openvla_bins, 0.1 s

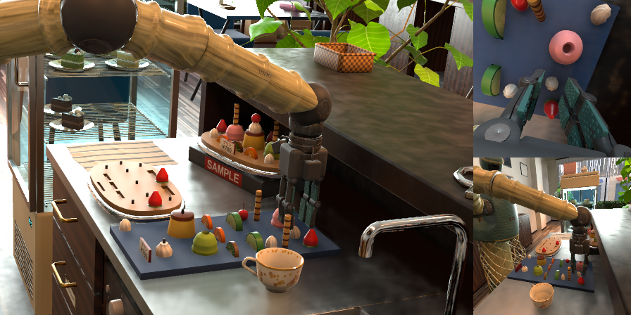R 120 117 1579, -8 95 31, 93 -4 37, 34. Base. Camera 657, 8 -95 -31

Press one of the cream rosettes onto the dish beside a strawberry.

127 133 130 128 128 128 76 128 128 128
